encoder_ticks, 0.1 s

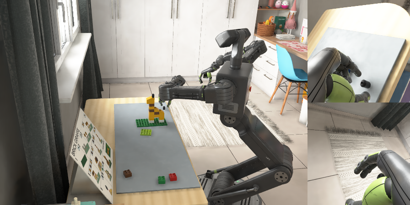R joints 50 119 -77 114 88 -27 17, 301 -557 90, 0 2 -100, 97 -24 -1, 50, tips 15 14 124, 24 79 125, 6 79 126, -10 40 66, -21 39 60. L joints 81 -2 -96 87 44 -83 90, 476 -123 44, 0 1 -100, -100 7 0, 19, tips 15 -23 124, 15 -71 125, 6 -44 74, -10 -41 66, -21 -39 59. Torso joints 304. Base. Camera -180 1697 911, 34 -85 -40, -92 -38 1
2622,3405,1176,3348,3054,1745,2245,50,15,14,124,24,79,125,6,79,126,-10,40,66,-21,39,60,2968,2030,956,3041,2548,1104,3073,19,15,-23,124,15,-71,125,6,-44,74,-10,-41,66,-21,-39,59,304,0,0,2048

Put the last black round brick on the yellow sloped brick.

2622,3405,1176,3348,3053,1745,2245,49,15,15,124,24,79,125,6,79,126,-10,40,66,-21,39,60,2958,2031,959,3039,2538,1104,3070,19,15,-23,124,15,-70,125,7,-44,73,-10,-41,66,-21,-39,58,304,0,0,2048
